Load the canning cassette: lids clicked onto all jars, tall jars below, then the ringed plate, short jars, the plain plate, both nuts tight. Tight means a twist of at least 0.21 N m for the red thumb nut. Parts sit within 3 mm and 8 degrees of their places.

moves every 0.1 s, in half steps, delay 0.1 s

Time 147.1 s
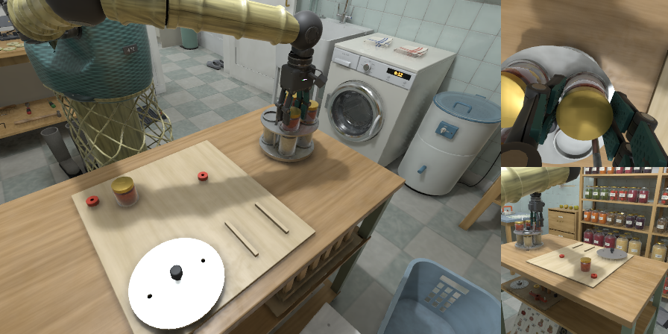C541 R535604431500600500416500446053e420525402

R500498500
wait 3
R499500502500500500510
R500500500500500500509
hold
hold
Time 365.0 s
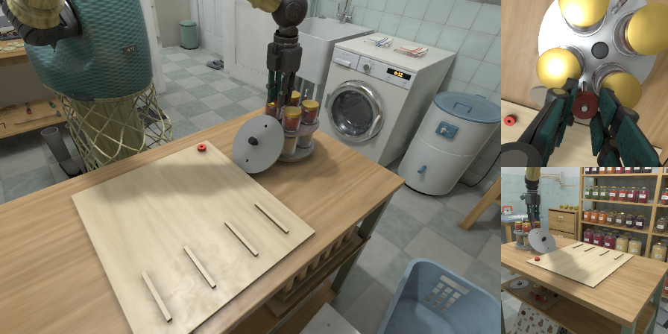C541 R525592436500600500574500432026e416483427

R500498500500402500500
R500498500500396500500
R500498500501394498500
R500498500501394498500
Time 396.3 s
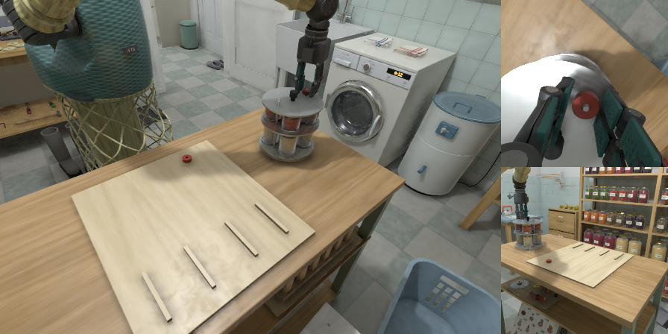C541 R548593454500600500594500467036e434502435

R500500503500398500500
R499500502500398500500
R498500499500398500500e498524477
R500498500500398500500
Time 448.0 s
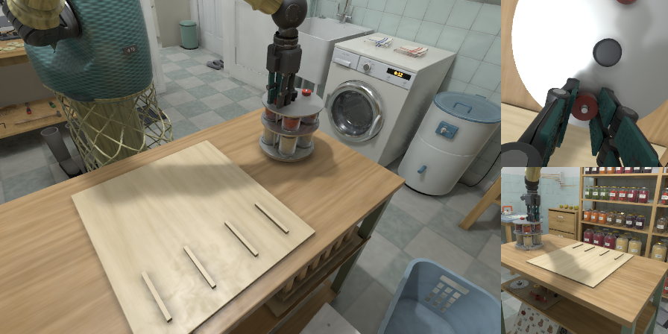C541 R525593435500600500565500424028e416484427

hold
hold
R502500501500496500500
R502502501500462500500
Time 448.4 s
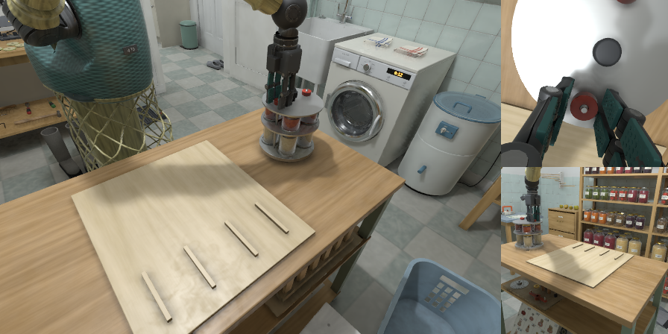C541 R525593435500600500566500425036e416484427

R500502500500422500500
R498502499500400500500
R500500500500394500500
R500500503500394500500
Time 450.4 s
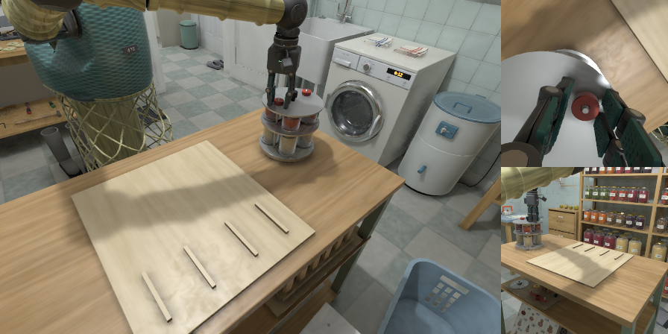C541 R525593435500600500401500511036e412519397

R500500503500394500500
R500500503500396500500
R500500500500398500500
R500500500500400500500
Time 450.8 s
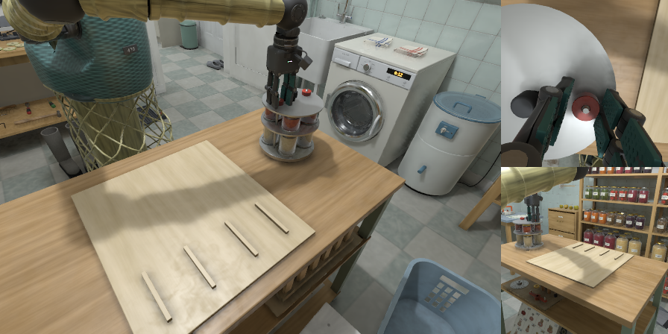C541 R525594435500600500422500437036e412524395

R502498501500400500500
R500500500500410500500
R500500500500428500500
R500500500498454499500
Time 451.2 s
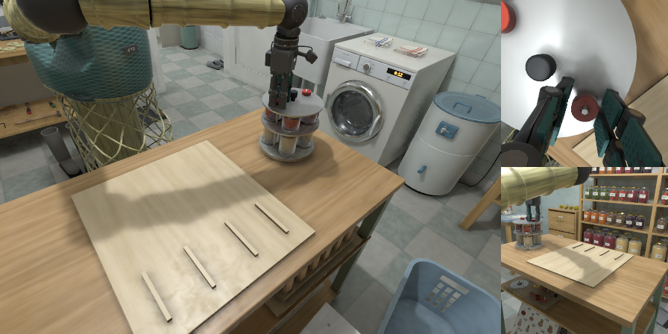C541 R525594435500600501477501403036e412528394

R499500502498480499500
hold
R500500500500500500483
hold
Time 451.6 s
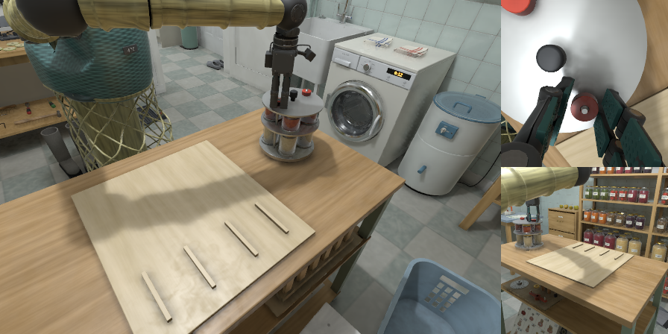C541 R525594435500600500486500401033e412528394

hold
hold
hold
R502500501500528500500
R502500501500568500500
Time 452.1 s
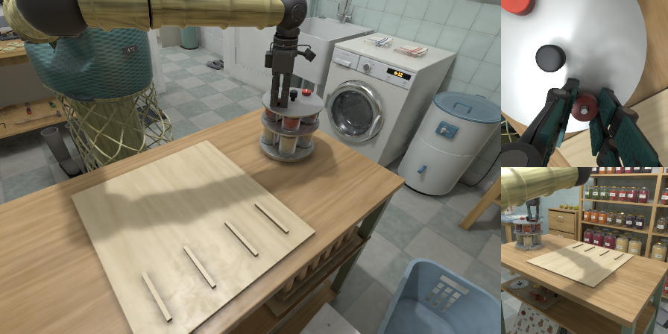C541 R525594435500600500484500401025e412528394

R502500501500594500500
R502500501500600500500
R502500501502602501500
R502500501502604501500
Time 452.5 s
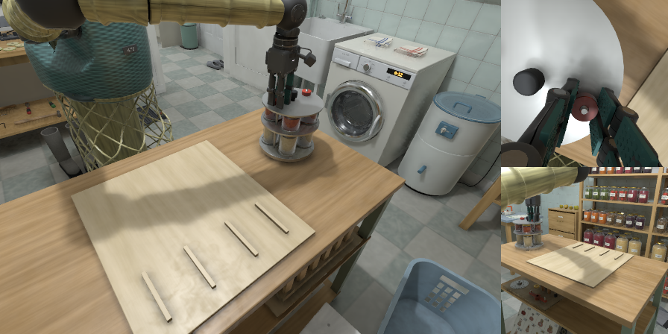C541 R525594435500600500425500434025e412524395

R502500501500606500500
R502500501499608502500
R502500501499608502500
R502500501500606500500
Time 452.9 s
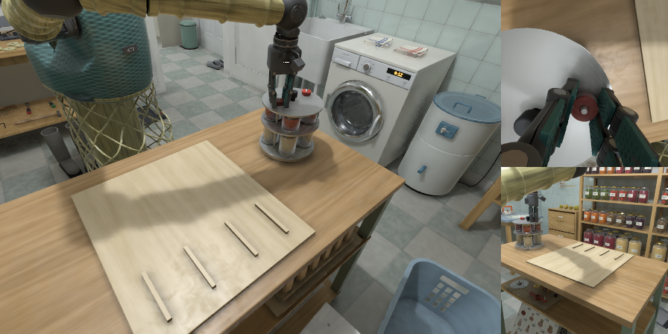C541 R524594435500600500400500508025e412519397

R502500501500606500500
R502500501500608500500
R502500501500608500500
R503500503499606502500
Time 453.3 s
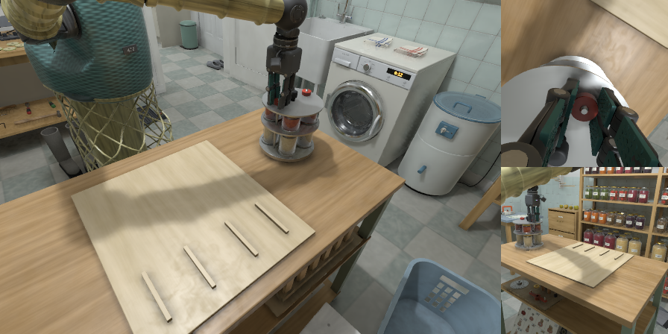C541 R524594435500600501436500577025e412513400

R502500501499606502500
R502500501500606500500e502462523
R502500501498608499500
R503502500498608499500
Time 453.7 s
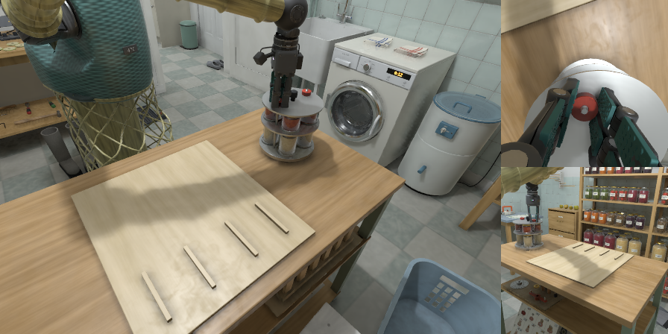C541 R524594435500600501511500599025e412506404

R503502500500606500500
R503502500499606502500
R503502500499606502500
R503502500497606500500
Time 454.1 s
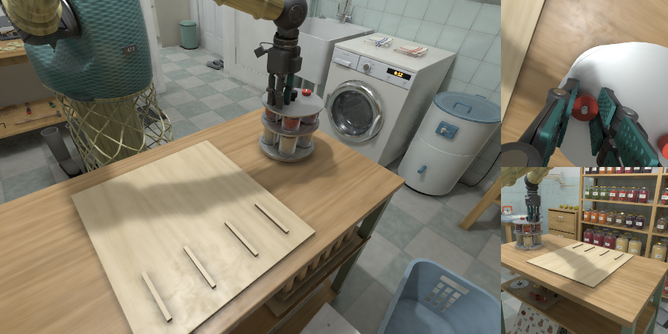C541 R525594435500600501579500561025e413499410

R502502501497606500500
R501502498499606502500
R501502498499606502500
R501502498499606502500
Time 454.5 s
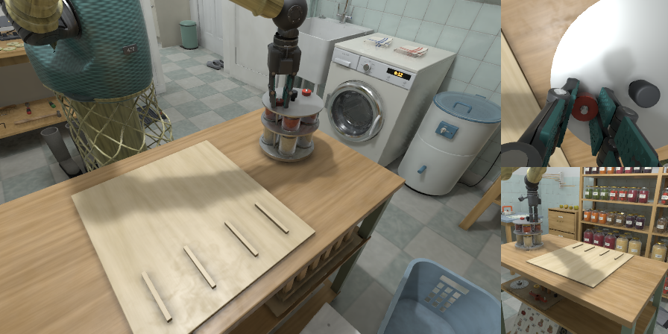C541 R525594435500600501599500486025e414491417

R500502500499596502500e510464550
R500502500499578502500
R500502500499552502500
R501502498499524502500
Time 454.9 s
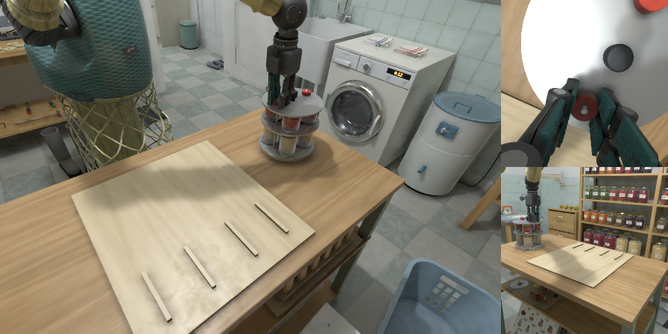C541 R525594436500600501570500428025e416485425

hold
hold
R501502498500500500511
hold
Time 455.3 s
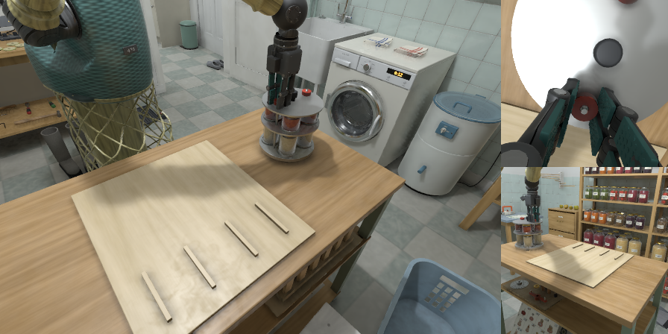C541 R525594436500600501565501424025e416485426

hold
hold
R500498503498494499500
R500500503500460500500
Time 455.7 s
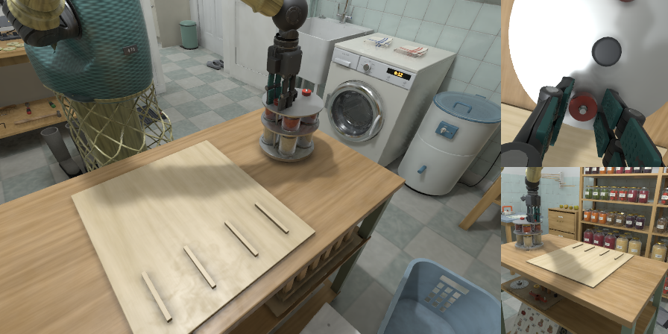C541 R525594435500600501566500424036e416485426

R499500502500418500500
R498500499500398500500
R498500499500394500500
R502500501500394500500
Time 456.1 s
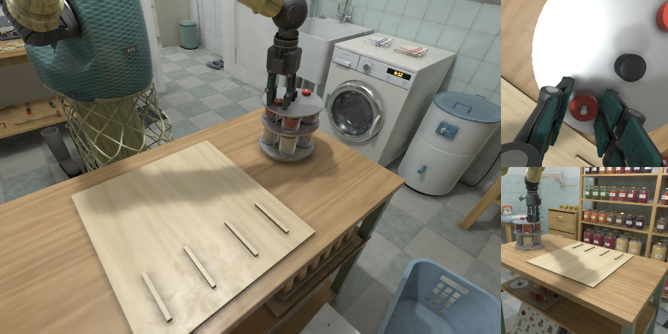C541 R525594435500600500597500475036e414492417

R502500501500394500500
R500500500500394500500
R499500502500394500500
R499500502501394498500e496530473
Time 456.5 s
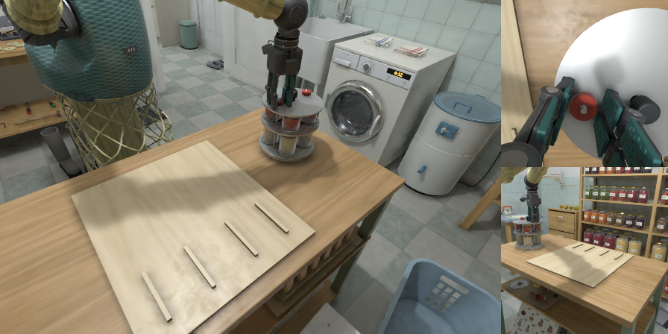C541 R525594435500600500585500552036e413500409

R500500500500394500500
R502500501500396500500
R500500500500396500500
R500500500500394500500
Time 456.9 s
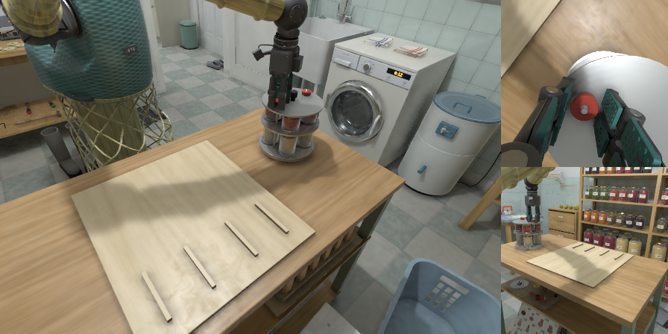C541 R525594435500600500522500598036e412507404

R499500502500394500500
R499500502500394500500
R500500500500394500500
R502500501500394500500
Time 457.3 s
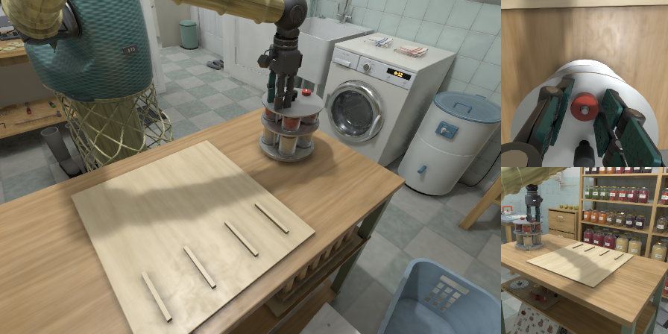C541 R525594435500600500445500584036e412514400

R502500501500394500500
R500500500500394500500
R500500500500394500500
R499498502500394500500
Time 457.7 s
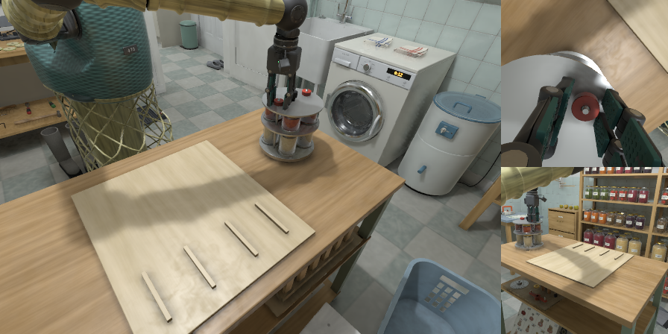C541 R525594435500600500402500519036e412520397

R500500503500394500500
R502500501500396500500
R500500500500398500500
R500500500500400500500
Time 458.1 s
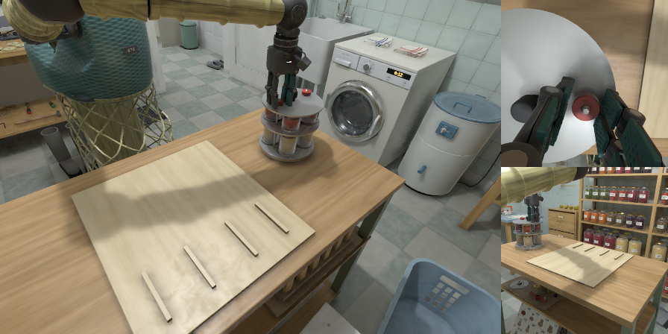C541 R525594435500600500418500443036e412525395

R500500500500400500500
R500500500500412500500
R499500502500430500500
R499500502498458499500
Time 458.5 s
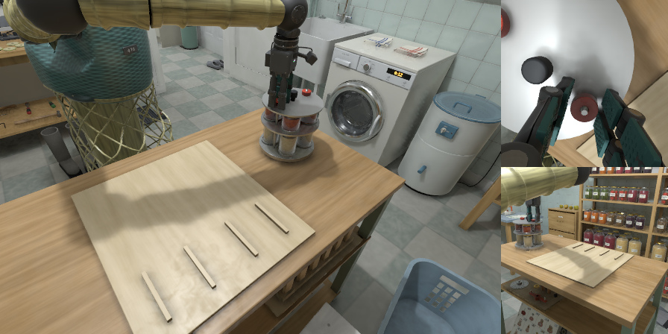C541 R525594435500600501473501404036e412528394

R502500501498484499500
R502498501
R500500500500500500484
hold
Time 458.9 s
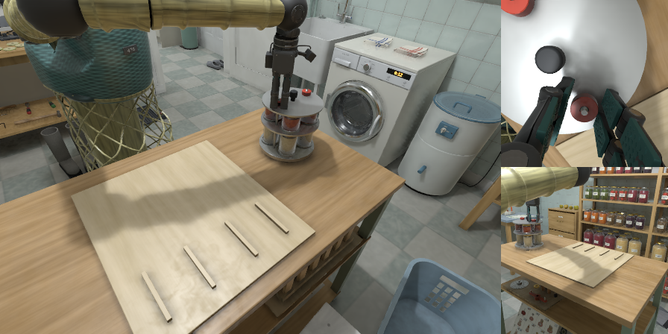C541 R525594435500600500486500401036e412529394

hold
hold
R502498501
R502498501500530500500
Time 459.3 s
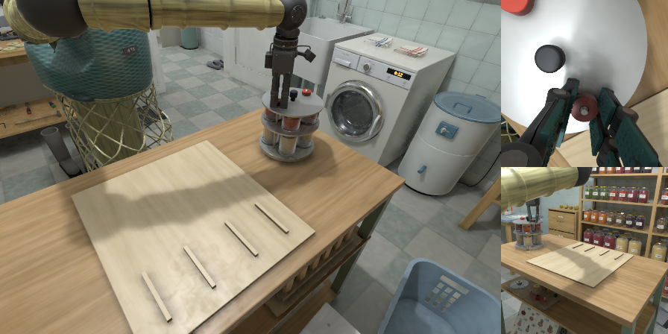C541 R525594435500600500486500401025e412529394

R502498501500572500500
R502498501500596500500
R502498501500602500500
R502498501500602500500
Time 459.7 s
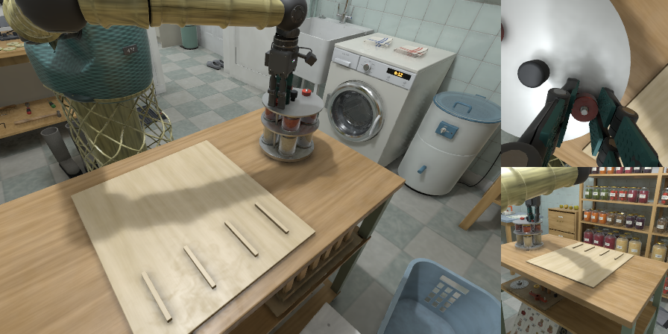C541 R525594435500600500437500422025e412525395

R502500501500604500500
R502500501502608501500
R502500501500608500500
R502500501500606500500
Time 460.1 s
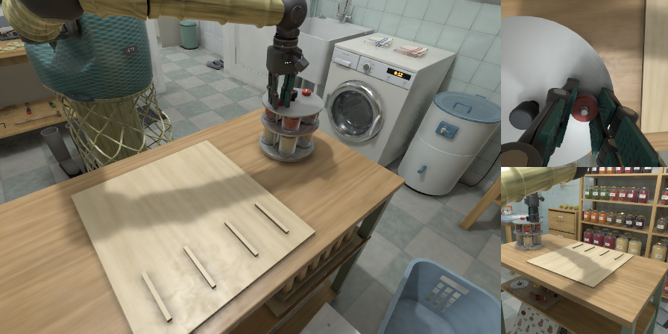C541 R524594435500600500401500490025e412520397

R502500501500606500500
R502500501500608500500
R503500503500608500500
R503500503500608500500
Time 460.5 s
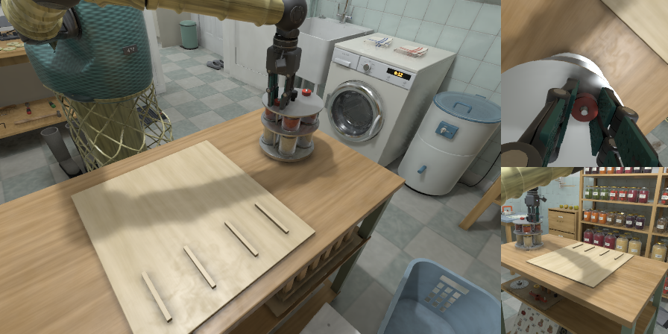C541 R524594435500600500423500564025e412515399

R503500503500608500500
R503500503500608500500
R502500501500606500500
R503500500500606500500
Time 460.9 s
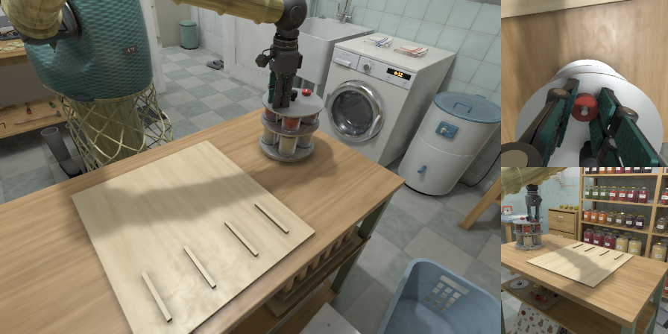C541 R524594435500600500493499600025e412509403

R503500500499608502500
R503500500499608502500
R503500500497608500500
R503500500497608500500
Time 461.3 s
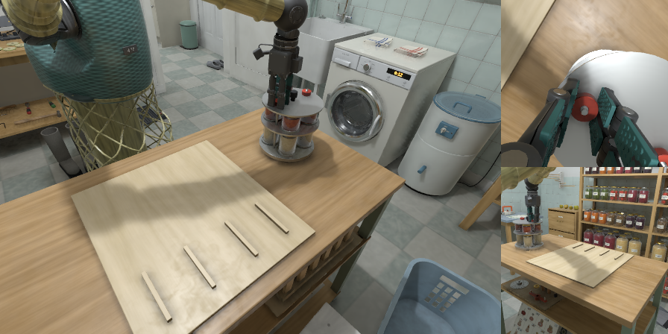C541 R524594435499600501567500575025e413502408

R503500500498608499500e506458536
R503500500498606499500
R503500500499606502500
R501502498499608502500
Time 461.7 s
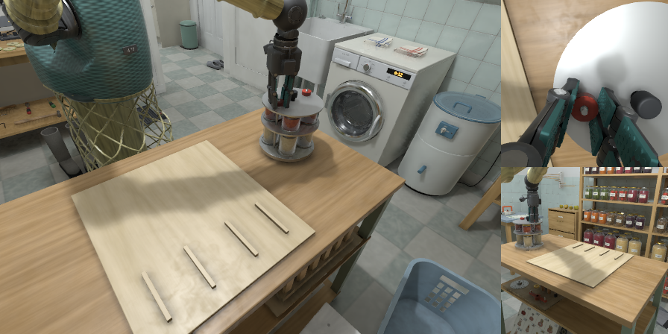C541 R525594436500600501600500504025e414494415

R501502498499608502500
R501502498497596500500
R501502498497576500500
R501500498499550502500
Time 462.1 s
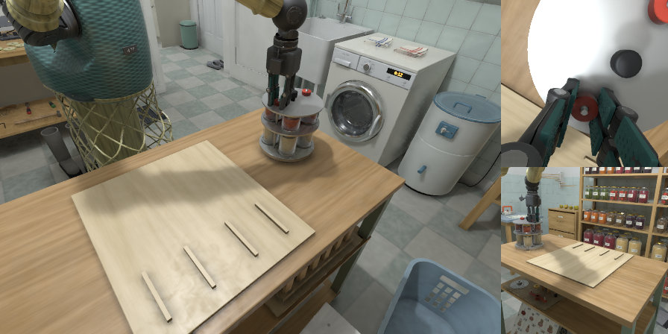C541 R525594436500600501577500436025e415487423

R501500498499524502500
hold
hold
R500500500500500500511
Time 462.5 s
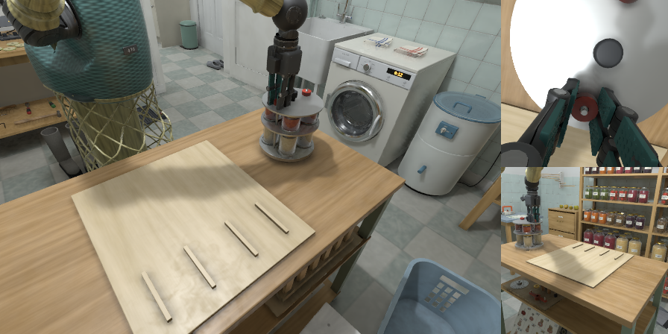C541 R525594436500600500565501424025e416486424

hold
hold
hold
R500500500498492499500
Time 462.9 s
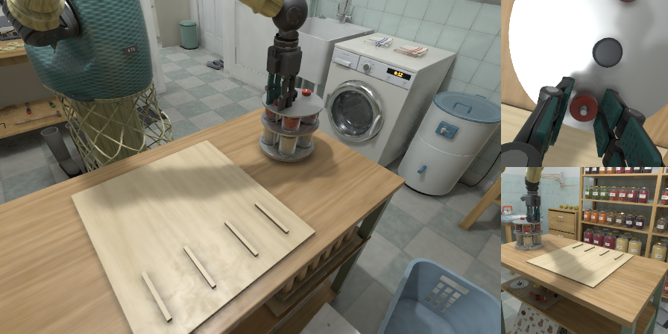C541 R525594435500600501565501424036e416486424

R500500500498454499500
R500500500500416500500
R500500500502398501500e494532461
R500500500500394500500
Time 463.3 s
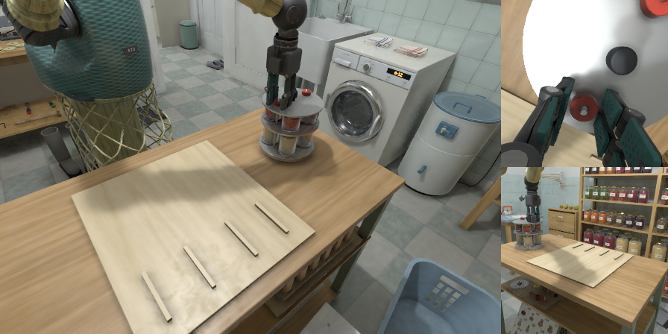C541 R525594435500600500591500458036e415491418

R500500503500394500500
R500500503500394500500
R501500498500394500500
R500500500500394500500
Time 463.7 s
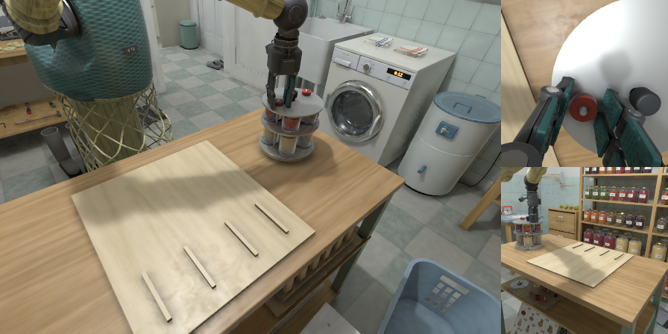C541 R525594435500600500593500536036e413499410

R499500502500394500500
R499500502501394498500
R500500500500394500500
R500500500500394500500
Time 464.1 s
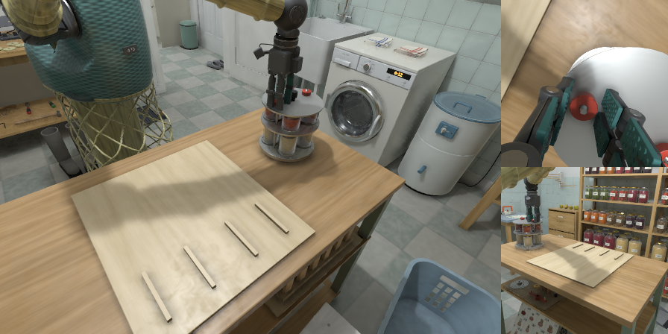C541 R525594435500600500539500592036e412506404

R502500501500394500500
R500500500500396500500
R500500500500396500500
R499500502500394500500
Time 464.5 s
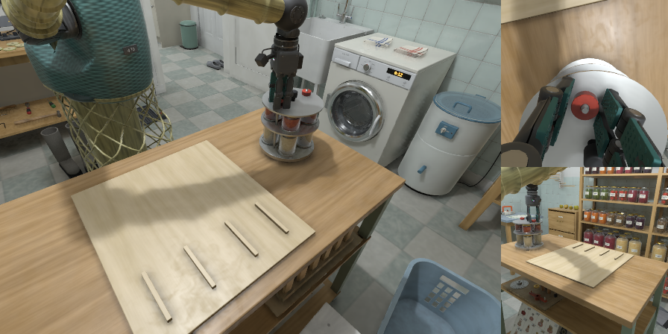C541 R525594435500600500461500592036e412513400

R500500503500394500500
R502500501500394500500
R500500500500394500500
R500500500500394500500
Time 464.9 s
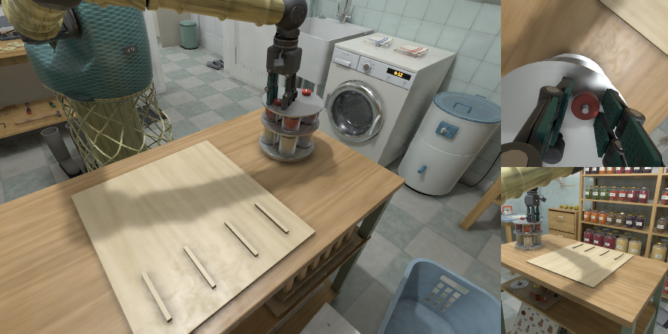C541 R525594435500600500407500536036e412519397

R500502500500394500500
R502500501500394500500
R500500503500396500500
R499500502500398500500
